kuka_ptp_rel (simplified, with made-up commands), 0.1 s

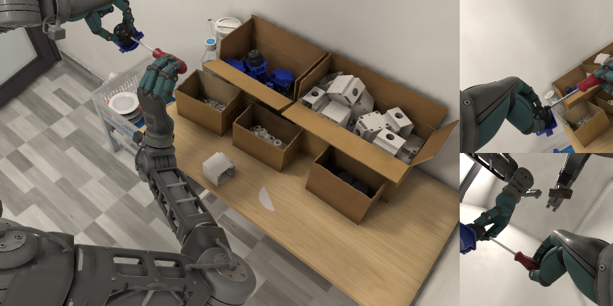R joints 47 37 -85 103 -109 -84 116, 507 -62 1016, 88 15 45, -46 7 88, 18, tips 15 31 123, 20 64 125, 5 64 124, -12 62 121. L joints 57 37 -51 133 21 -97 62, 510 93 1030, 41 -6 -91, -91 3 -41, 27, tips 14 -25 124, 24 -67 125, 6 -68 125, -11 -44 56. Torso joints 249. Base. Camera 91 -573 1579, 46 39 -80, 65 -76 0

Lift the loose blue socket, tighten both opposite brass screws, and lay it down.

R: PTP_REL {A1 -0.33, A2 0.55, A3 0.28, A4 1.66, A5 1.70, A6 1.23, A7 -0.95}
R: GRIP(3.2)
L: PTP_REL {A1 -0.52, A2 0.54, A3 -0.63, A4 0.88, A5 -2.12, A6 0.87, A7 0.56}
L: GRIP(12.2)
L: SET_thumb({thumb_x 0.2, thumb_y 1.1, thumb_z 0.6})
L: SET_index({index_x -0.1, index_y -1.0, index_z 0.3})
